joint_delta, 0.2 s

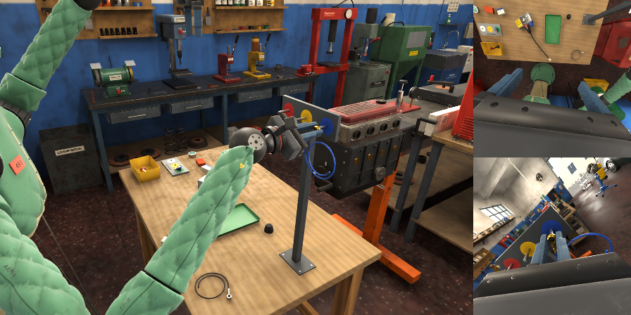R joints 55 54 -31 104 33 -39 -115, 950 -420 569, 99 17 0, 15 -85 -50, 16. L joints 143 15 -113 75 -40 98 -126, 729 -41 788, 0 0 -100, 0 -100 0, 110. Torso joints 719. Camera 489 -1062 865, 32 84 -44, 94 -35 0

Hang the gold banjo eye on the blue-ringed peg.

R505495496492499502497484
